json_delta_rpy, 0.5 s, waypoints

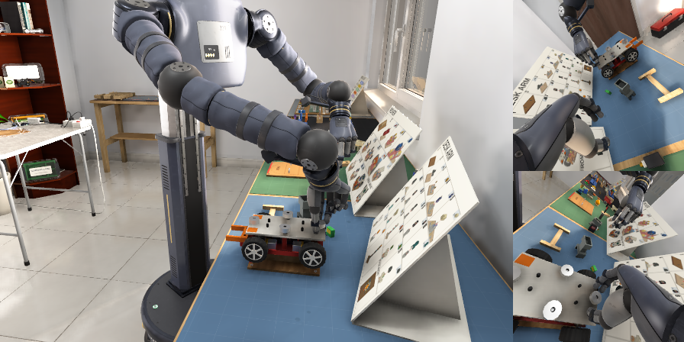R 599 -106 854, 0 0 -100, -33 94 0, 36, tips 15 21 124, 24 72 126, 6 72 125, -10 40 66, -21 40 59. L 449 169 895, 0 0 -100, -67 74 0, 37, tips 14 -20 125, 23 -73 125, 7 -73 125, -10 -40 66, -21 -39 59. Base. Camera 996 -687 1216, -68 66 -33, 70 72 0

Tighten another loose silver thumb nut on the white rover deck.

{"right": {"position": {"x": 0.1, "y": -0.1, "z": -0.2}, "rotation": {"roll": -0.5, "pitch": 0.1, "yaw": -4.0}, "grip": 0.02, "thumb": {"thumb_x": 3.2, "thumb_y": 37.7, "thumb_z": -12.1}, "index": {"index_x": -2.2, "index_y": -22.5, "index_z": -6.1}, "middle": {"middle_x": -1.0, "middle_y": -21.5, "middle_z": -6.2}, "ring": {"ring_x": 0.0, "ring_y": 0.0, "ring_z": -3.0}, "little": {"little_x": 0.0, "little_y": 0.0, "little_z": -2.0}}, "left": {"position": {"x": 0.0, "y": 0.1, "z": 0.0}, "thumb": {"thumb_x": 0.1, "thumb_y": 0.1, "thumb_z": 0.0}, "middle": {"middle_x": 0.0, "middle_y": -0.1, "middle_z": 0.0}, "ring": {"ring_x": 0.0, "ring_y": 0.0, "ring_z": 0.1}, "little": {"little_x": 0.2, "little_y": 0.0, "little_z": 0.0}}}
